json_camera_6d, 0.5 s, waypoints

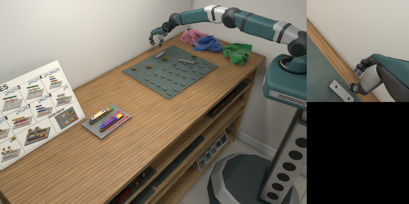R 19 -370 1751, -4 70 71, -80 -45 40, 34, tips 15 22 124, 24 71 125, 6 71 125. Base. Camera 924, 3 -77 -64
{"arm": {"position": [0.019, -0.370, 1.751], "rotation": [-0.595, 0.556, -0.580, -0.803, -0.447, 0.396], "gripper": 0.034, "thumb": [0.015, 0.022, 0.124], "index": [0.024, 0.071, 0.125], "middle": [0.006, 0.071, 0.125]}, "base": [0.000, 0.000, 0.000]}

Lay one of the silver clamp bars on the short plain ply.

{"arm": {"position": [0.047, -0.329, 1.789], "rotation": [-0.619, 0.538, -0.572, -0.785, -0.413, 0.461], "gripper": 0.034, "thumb": [0.015, 0.022, 0.124], "index": [0.024, 0.071, 0.126], "middle": [0.006, 0.071, 0.125]}, "base": [0.000, 0.000, 0.000]}
